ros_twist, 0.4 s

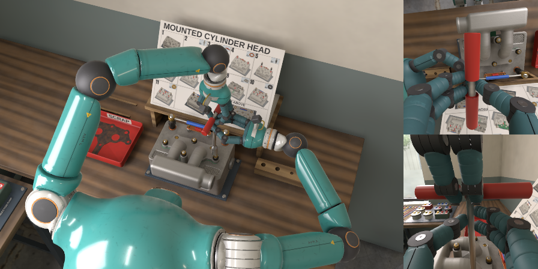R 434 -80 323, 5 100 0, 100 -5 0, 4, tips 0 -11 145, 12 10 146, -12 10 146. L 433 -75 366, 0 0 -100, 24 97 0, 9, tips 0 14 145, 12 -14 147, -12 -12 146. Base. Camera -427 -299 1531, 55 17 -82, 27 -96 -2

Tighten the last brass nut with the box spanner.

right_twist: {linear: {x: 0.000, y: 0.000, z: 0.000}, angular: {x: 0.00, y: 0.00, z: 0.00}}
right_gripper: {position: 0.000}
right_thumb: {thumb_x: 0.000, thumb_y: 0.000, thumb_z: 0.000}
right_index: {index_x: 0.000, index_y: 0.000, index_z: 0.000}
right_middle: {middle_x: 0.000, middle_y: 0.000, middle_z: 0.000}
left_twist: {linear: {x: 0.000, y: 0.000, z: 0.000}, angular: {x: 0.00, y: 0.00, z: 0.00}}
left_gripper: {position: 0.024}
left_thumb: {thumb_x: 0.000, thumb_y: 0.024, thumb_z: 0.002}
left_index: {index_x: 0.000, index_y: -0.027, index_z: 0.001}
left_middle: {middle_x: 0.000, middle_y: -0.030, middle_z: 0.001}
cmd_vel: {linear: {x: 0.000, y: 0.000}, angular: {z: 0.000}}
